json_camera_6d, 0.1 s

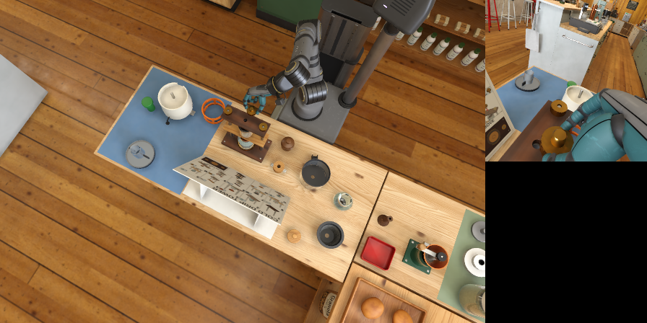R 33 -186 1133, -19 65 74, -89 -44 15, 19, tips 13 17 104, 12 60 105, 5 38 53. Base. Camera 1346, -3 -28 -96
{"arm": {"position": [0.033, -0.186, 1.133], "rotation": [-0.420, 0.626, -0.657, -0.887, -0.435, 0.152], "gripper": 0.019, "thumb": [0.013, 0.017, 0.104], "index": [0.012, 0.060, 0.105], "middle": [0.005, 0.038, 0.053]}, "base": [0.000, 0.000, 0.000]}

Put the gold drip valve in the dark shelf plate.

{"arm": {"position": [0.013, -0.168, 1.137], "rotation": [-0.414, 0.629, -0.658, -0.888, -0.439, 0.139], "gripper": 0.004, "thumb": [0.014, 0.031, 0.101], "index": [0.014, 0.047, 0.102], "middle": [0.005, 0.037, 0.053]}, "base": [0.000, 0.000, 0.000]}
